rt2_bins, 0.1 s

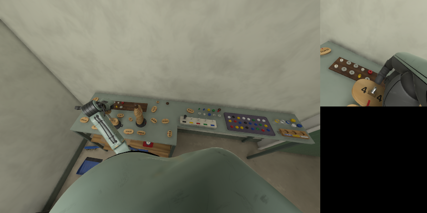R 685 -21 227, 19 17 -97, 67 -75 0, 33, tips 20 20 135, 22 89 135, 8 54 76, -13 52 68. Base. Head -40 54. Camera 87 -46 886, 46 -38 -80, -64 -77 0

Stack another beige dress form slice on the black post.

0 128 129 112 129 126 127 216 128 128 128 128 128 128 128 128 128 128 128 128 128 128 128 128 128
